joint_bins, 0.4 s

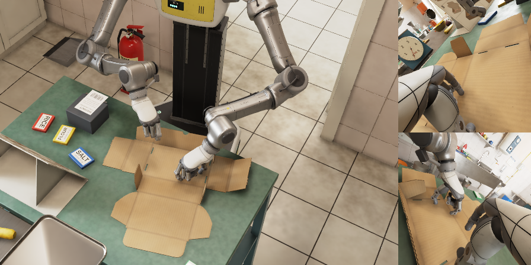R joints 39 20 -45 109 29 -73 27, 621 34 927, 8 13 -99, 75 64 15, 22, tips 15 24 122, 17 77 123, 6 47 80, -11 43 72. L joints 42 45 -50 94 59 -52 1, 687 194 833, 1 1 -100, -69 72 0, 39, tips 13 -13 128, 16 -88 129, 6 -47 80, -11 -43 71. Torso joints 754. Base. Camera 1778 466 2362, -64 -15 -75, -28 96 5

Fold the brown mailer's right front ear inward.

94 116 105 154 53 114 163 54 128 128 128 128 128 128 128 128 128 128 128 128 128 128 128 127 128 128 127 58 128 128 127 128 128 128 128 128 128 128 128 128 128 128 128 128
